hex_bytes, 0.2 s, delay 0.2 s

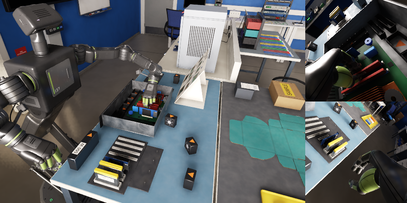R -324 552 432, 1 100 0, 100 -1 -4, 21, tips 15 28 124, 23 65 125, 6 64 125, -10 40 66, -22 39 59. L -13 696 1001, 0 100 1, 29 -1 96, 1, tips 14 -39 124, 23 -54 125, 7 -55 125, -10 -43 56, -22 -42 51. Base. Camera 745, 2 56 83, 100 -3 0

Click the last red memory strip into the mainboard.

800800800800800800C7A8008008008008008008008008008008008008008008007F77F7807800800800FFF800800800800800800800800800800800800800800800800800800
